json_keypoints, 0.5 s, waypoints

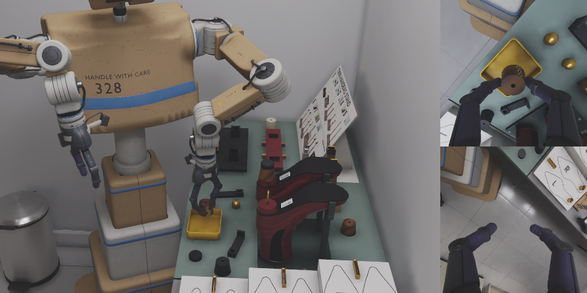R 386 -169 341, 7 13 -99, 96 26 10, 57, tips 0 -37 146, 0 36 147. L 258 169 87, 0 0 -100, -43 90 0, 35, tips 0 26 146, 0 -26 146. Base. Camera 1560 -250 1106, -81 29 -51, 33 94 1
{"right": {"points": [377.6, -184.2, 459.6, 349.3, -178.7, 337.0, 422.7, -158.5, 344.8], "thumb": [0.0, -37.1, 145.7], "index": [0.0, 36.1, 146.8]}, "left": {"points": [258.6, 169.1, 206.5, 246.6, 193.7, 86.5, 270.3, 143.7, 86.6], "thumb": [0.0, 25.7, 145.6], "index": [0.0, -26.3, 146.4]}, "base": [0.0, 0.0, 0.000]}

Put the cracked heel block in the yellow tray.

{"right": {"points": [377.7, -184.3, 459.5, 349.5, -178.7, 336.9, 422.6, -158.7, 344.7], "thumb": [0.0, -37.1, 145.8], "index": [0.0, 35.9, 146.7]}, "left": {"points": [258.4, 169.8, 156.8, 249.5, 187.7, 36.8, 266.8, 150.9, 36.9], "thumb": [0.0, 9.4, 140.1], "index": [0.0, -1.0, 137.9]}, "base": [0.1, 0.1, 0.000]}
